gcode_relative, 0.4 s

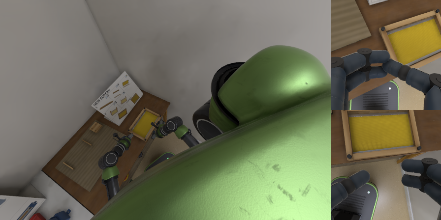R 333 -141 1017, 58 3 -82, 33 -92 20, 40, tips 0 -29 130, 12 28 130, -12 28 131. L 401 64 1021, 56 -14 -82, -4 -99 14, 0, tips 0 4 130, 12 -4 131, -12 -4 131. Base. Head -37 62. Camera 82 -39 1794, 38 -28 -88, -60 -80 0

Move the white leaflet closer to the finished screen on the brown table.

T1 G91 G1 X-0.1 Y-0.3 Z0.0 A0.0 B0.0 C0.0 S40.0
T2 G91 G1 X0.0 Y0.0 Z0.0 A0.0 B0.0 C0.0 S0.2
M100 (base) 5.4 -9.6 13.0
